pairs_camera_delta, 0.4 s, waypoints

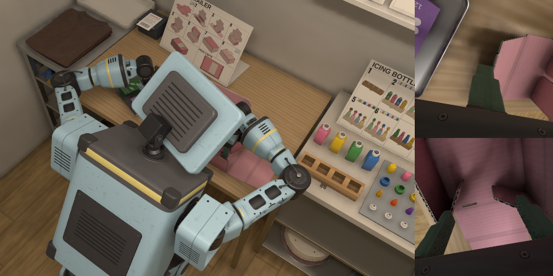R 97 34 1657, -7 58 81, 54 -67 52, 82. L -205 -137 1791, 20 69 69, 83 25 -50, 0. Base. Camera 1445, 7 -58 -81

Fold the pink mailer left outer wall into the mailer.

R: position x=+0 y=+5 z=+7 rotation rx=+0.1 ry=+0.1 rz=+0.2 grip=+1 | L: position x=+34 y=+10 z=-22 rotation rx=-9.7 ry=+12.0 rz=-8.5 | base forward=+0 left=+0 turn_left=+0.0
